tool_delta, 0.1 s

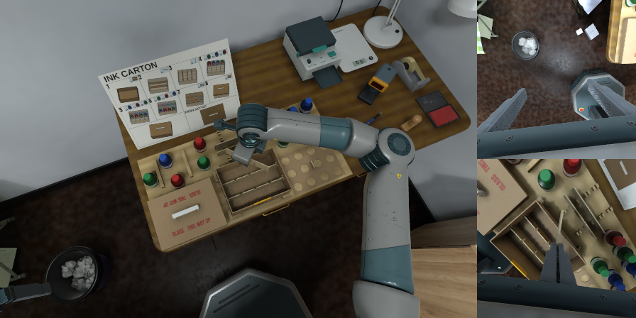R 36 846 294, 0 100 0, 42 0 91, 2. L -490 694 -106, 0 100 0, 88 0 48, 128. Base. Camera 993, 1 95 32, 100 -1 0

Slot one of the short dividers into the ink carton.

R489489502500500523498 L500500500 B500500500
